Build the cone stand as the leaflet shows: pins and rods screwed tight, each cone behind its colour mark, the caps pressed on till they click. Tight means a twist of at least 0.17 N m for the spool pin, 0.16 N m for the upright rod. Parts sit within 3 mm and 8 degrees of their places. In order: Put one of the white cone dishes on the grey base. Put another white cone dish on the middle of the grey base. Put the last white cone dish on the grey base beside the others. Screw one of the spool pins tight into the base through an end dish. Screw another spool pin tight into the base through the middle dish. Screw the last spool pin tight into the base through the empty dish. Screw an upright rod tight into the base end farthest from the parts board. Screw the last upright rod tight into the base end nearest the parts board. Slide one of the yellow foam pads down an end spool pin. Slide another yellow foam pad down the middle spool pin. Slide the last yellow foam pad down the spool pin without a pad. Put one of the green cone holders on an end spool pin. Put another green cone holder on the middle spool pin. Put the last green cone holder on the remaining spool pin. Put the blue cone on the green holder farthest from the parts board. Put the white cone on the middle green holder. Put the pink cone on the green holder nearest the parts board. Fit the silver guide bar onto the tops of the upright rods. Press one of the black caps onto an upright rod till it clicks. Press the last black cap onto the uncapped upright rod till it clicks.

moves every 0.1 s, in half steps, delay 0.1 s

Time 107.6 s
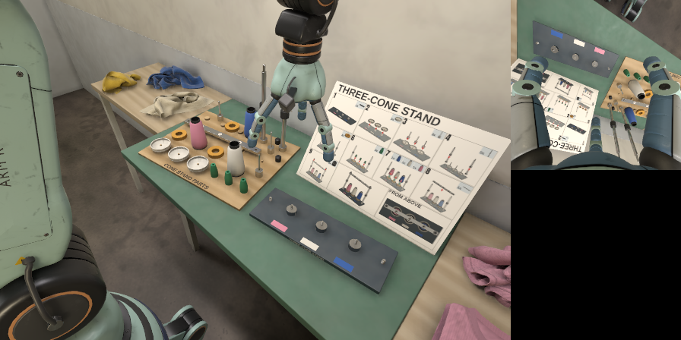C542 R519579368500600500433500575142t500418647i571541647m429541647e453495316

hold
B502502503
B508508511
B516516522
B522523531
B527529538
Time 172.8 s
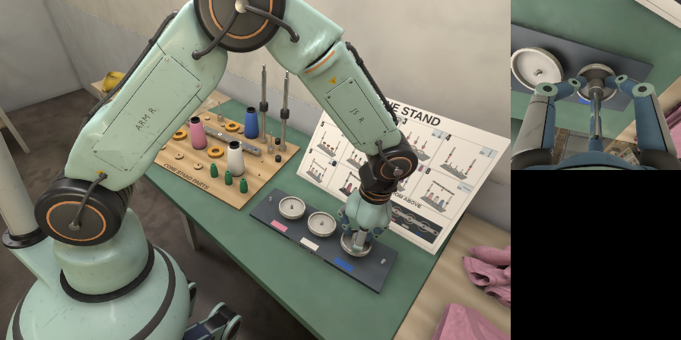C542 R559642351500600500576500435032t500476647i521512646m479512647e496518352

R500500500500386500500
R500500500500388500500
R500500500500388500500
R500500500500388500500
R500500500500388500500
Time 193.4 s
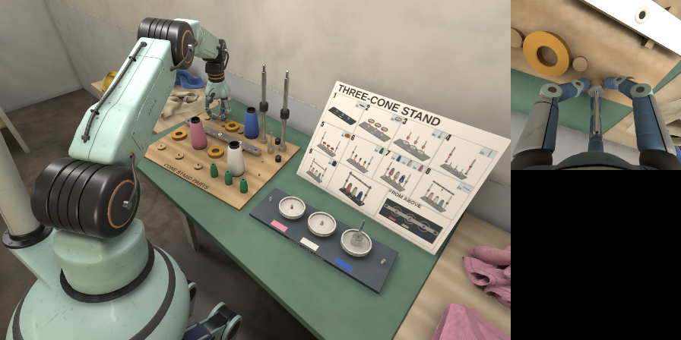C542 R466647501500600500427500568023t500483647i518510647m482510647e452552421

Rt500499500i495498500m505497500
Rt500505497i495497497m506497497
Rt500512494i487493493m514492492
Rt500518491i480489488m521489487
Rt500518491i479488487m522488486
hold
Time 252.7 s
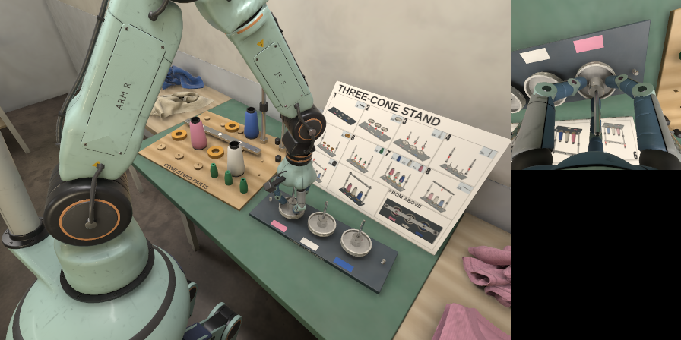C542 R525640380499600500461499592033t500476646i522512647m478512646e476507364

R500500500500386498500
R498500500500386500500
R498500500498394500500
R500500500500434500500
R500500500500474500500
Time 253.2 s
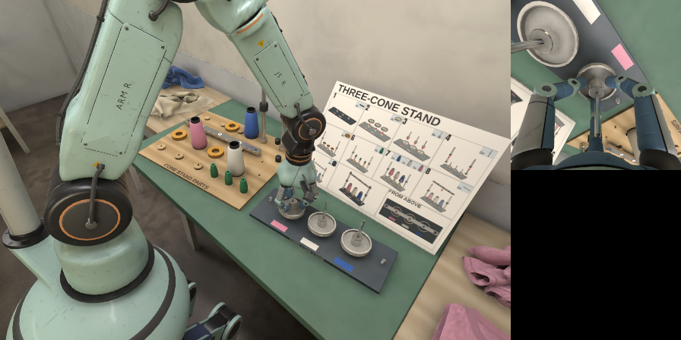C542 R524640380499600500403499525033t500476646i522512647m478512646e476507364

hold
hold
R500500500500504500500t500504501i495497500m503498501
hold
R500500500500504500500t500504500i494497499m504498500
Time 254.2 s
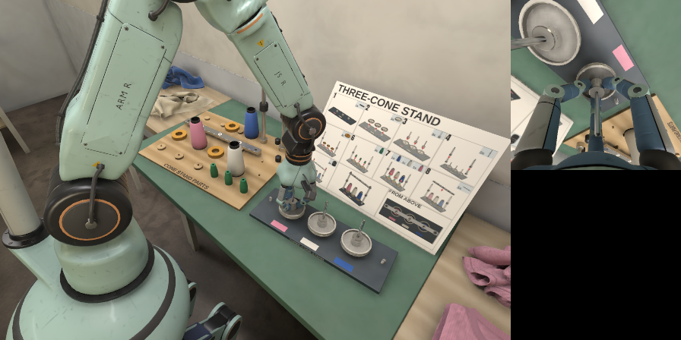C542 R524641380500600500409500542020t500483647i518509647m485510647e476507364

R500500500500610500500t500513493i480490490m514490491
R500500502500612500500t500516493i478489488m517489490
R500500502500614500500t500517491i477488486m518488488
R501498502500614500500t500518491i476487486m519489488
R501498502500612500500i477487486
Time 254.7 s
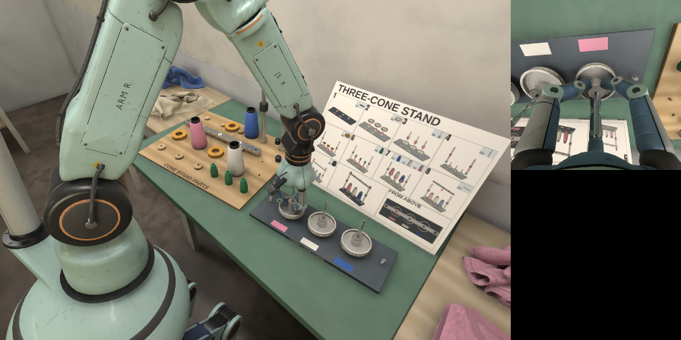C542 R524641380500600500491500600017t500483646i516508647m486507646e476507364

R501498502500612500500
R501498502500614500500
R501498502500614500500
R501498502500614500500
R503498503500614500500
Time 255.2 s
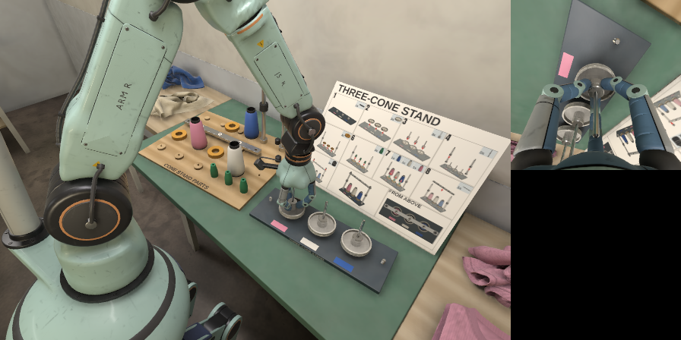C542 R524641379500600499583501556017t500483647i515508647m486507646e476507364

R503498503500614500500
R503498503500612498500
R503498503500614498500
R503498503500614498500i479486486
R504498501500612500500
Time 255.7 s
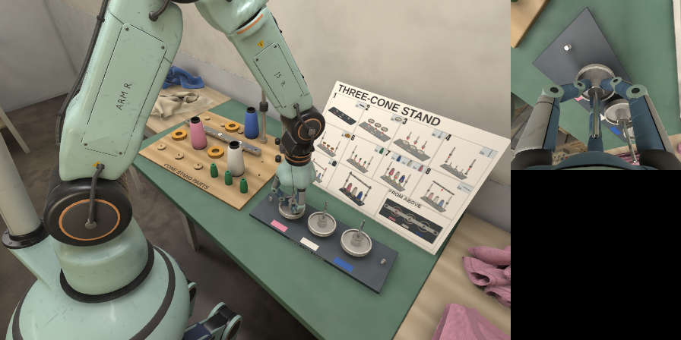C542 R524641380500600500589500454017t500483647i514509647m485507646e476507364

R504498501500612500500
R504498501500614500500
R504498501500614498500
R504498501500614498500i480485486m520491488
R504498501500614500500
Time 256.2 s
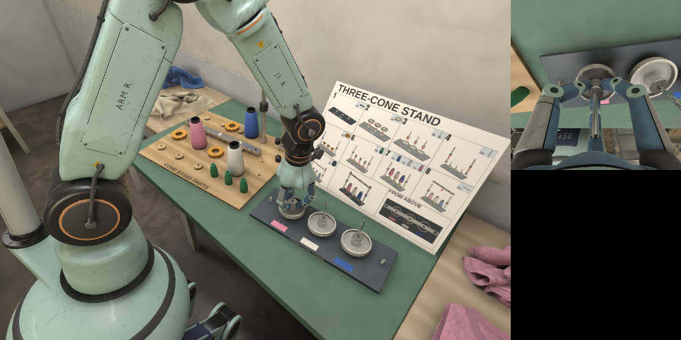C542 R524641380500600500515500401017t500483647i515508647m485507646e476507364

R504498501500616500500
R504498501500616500500
R502498500500612500500
R502498500500604500500
R502498500500564500500
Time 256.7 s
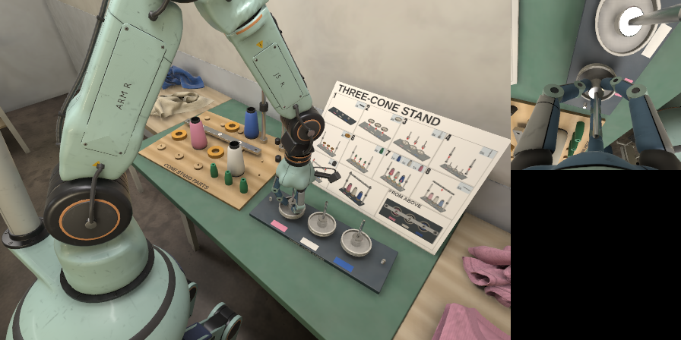C542 R524641380500600501421500439017t500484646i515508647m486508646e476507364

R502498500500524500500
Rt500515492i482486489m516491491
Rt500514493i485487490m514492492
Rt500511495i487489493m512493494
R502500499500498500500t500504498i495496498m504498498
R502500499500496500500t500499500i501500500m499500500
R502500500500496500500t500497500i503501500m498501500
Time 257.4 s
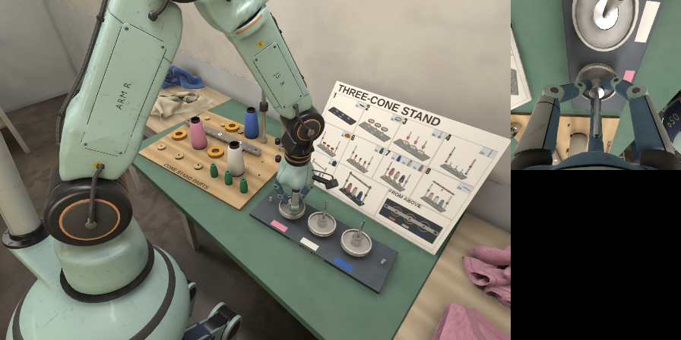C542 R524641380500600501411500455019t500483647i516509647m485509647e476507364

R500500500500488500500t500495500i504502500m497502500
R500500500500450500500t500493500i505502499m495503499
R500500500500408500500m495503499
R500500500500390500500i502501499m497502500
R498500500500388500500
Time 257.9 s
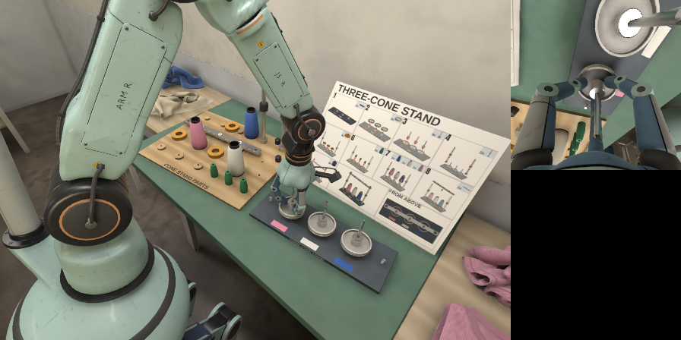C542 R525641380500600500442500419033t500476647i521512647m479512646e476507364

R498500500500386500500m500500501
R500500500500386500500
R500500500500388498500
R500500498500386498500
R500500500500388500500
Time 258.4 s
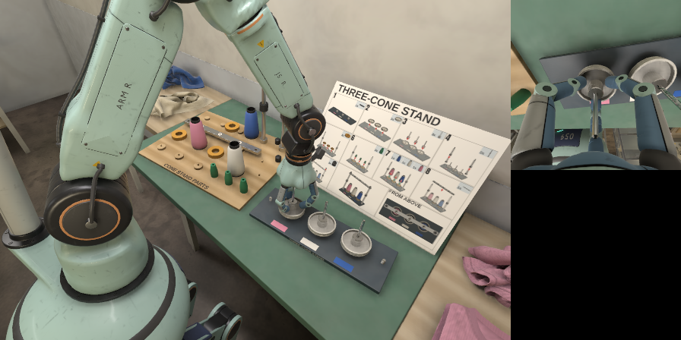C542 R524641380500600500533500406033t500475647i522512646m479513647e476507364

R500500500500386500500
R500500500500386500500
R500500500500386500500
R500500500500386500500
R500500500500386500500
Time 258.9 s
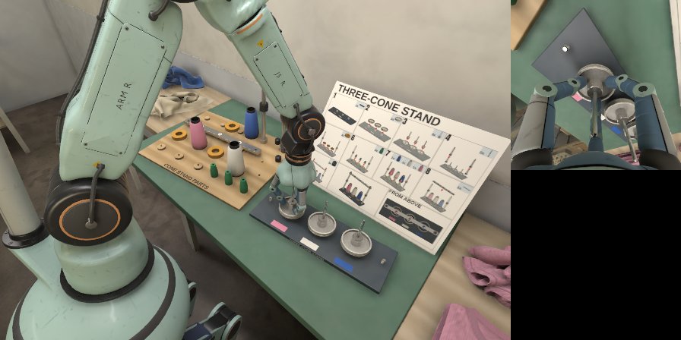C542 R524641380500600500600500493033t500475647i522512646m479513647e476507364

R500500500500386500500
R500500500500386500500
R500500500500388500500
R500500500500388500500
R500500500500386500500
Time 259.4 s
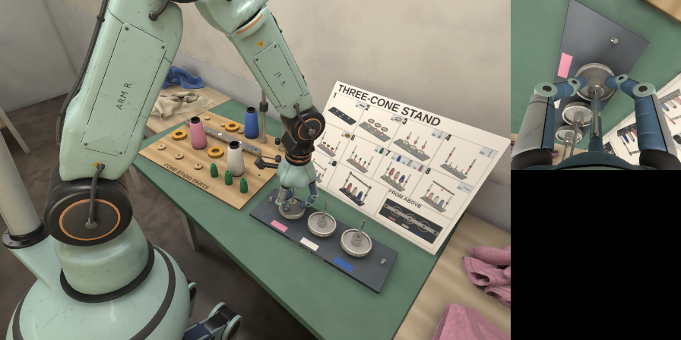C542 R524641380500600500563500578033t500475647i522512646m479513647e476507364

R500500500500388498500
R500500500500386498500
R500500500498388500500
R500500500498388500500
R500500502500388500500
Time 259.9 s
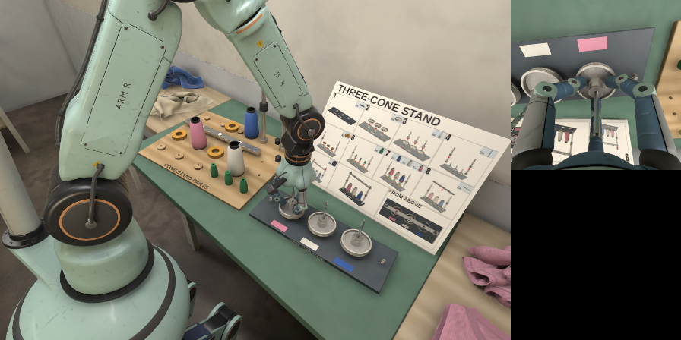C542 R524641380500600500453500588033t500475647i522512646m479513647e476507364

R500500500500386500500
R500500500500394500500
R500500500500434500500
hold
hold
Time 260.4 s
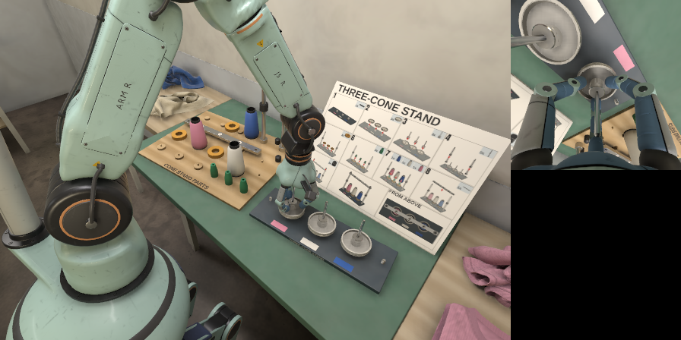C542 R524641380500600500403500526033t500475647i522512646m479513647e476507364

hold
Rt500505500i496498501m505497500
R500500500500504500500
Rt500505500i496498500m505497500
R500500500500504500500t500505500i495497500m505497500
R500500500500506500500t500505500i495497500m505497500
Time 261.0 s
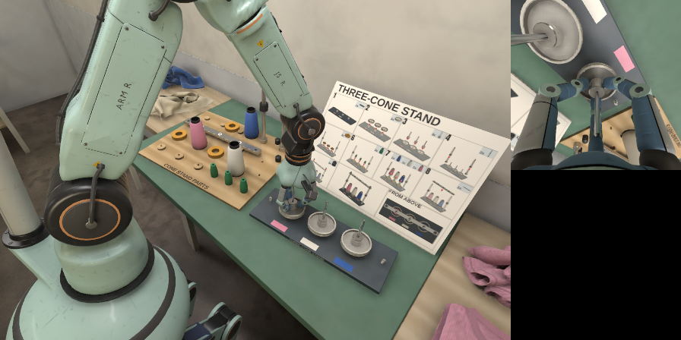C542 R524641380500600500404500526024t500480647i518510647m483510647e476507364

R500500500500514500500t500505500i499500499m501499499
R500502500500550500500t500506497i491495495m509495495
R500502500500590500500t500512493i483491490m517490490
R500500500500608500500t500516490i476488485m522486485
R500500500500612500500i477489486m521486486
